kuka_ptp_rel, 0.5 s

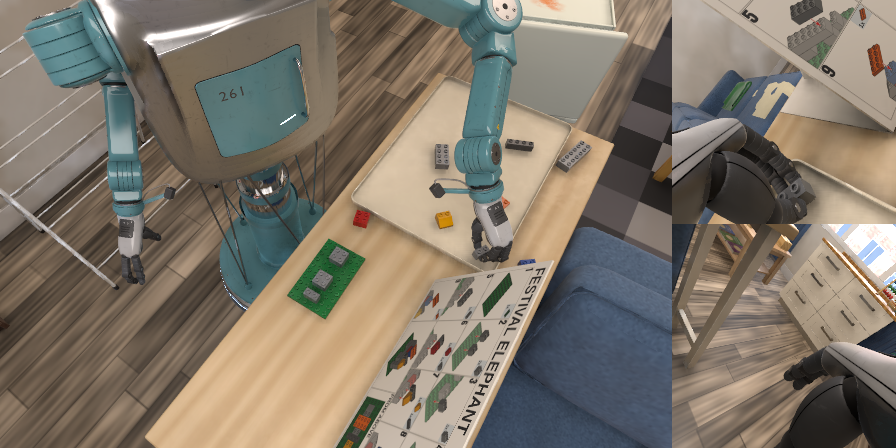R joints -56 -12 19 118 -8 -22 31, 90 -347 695, 0 0 -100, 77 -64 0, 96, tips 15 -12 123, 21 106 124, 4 106 125. L joints 55 55 -77 98 29 -50 63, 519 294 814, 0 0 -100, -100 -2 0, 10, tips 15 -33 124, 24 -58 126, 7 -59 125. Torso joints 332. Base. Camera 754 -171 1658, -46 24 -86, 50 87 -3

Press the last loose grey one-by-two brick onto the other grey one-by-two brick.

R: PTP_REL {A1 -0.05, A2 -0.01, A3 -0.01, A4 0.12, A5 0.01, A6 -0.06, A7 0.00}
L: PTP_REL {A1 3.17, A2 2.12, A3 -0.12, A4 3.80, A5 3.13, A6 -2.87, A7 -0.90}
L: GRIP(0.0)
L: SET_thumb({thumb_x 0.6, thumb_y -3.5, thumb_z -1.5})
L: SET_index({index_x -0.6, index_y 2.0, index_z -0.8})
L: SET_middle({middle_x -0.5, middle_y 1.8, middle_z -0.6})
